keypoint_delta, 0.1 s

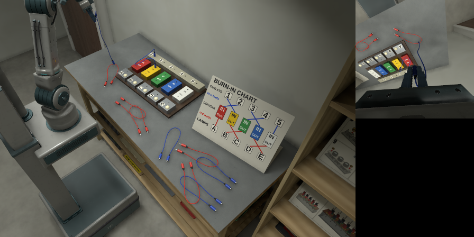R -455 792 1407, 26 96 13, -42 -1 91, 11. Base. Camera 1164, -1 75 66, 100 1 0

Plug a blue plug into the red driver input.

R481478496487502505496502486 B500500500
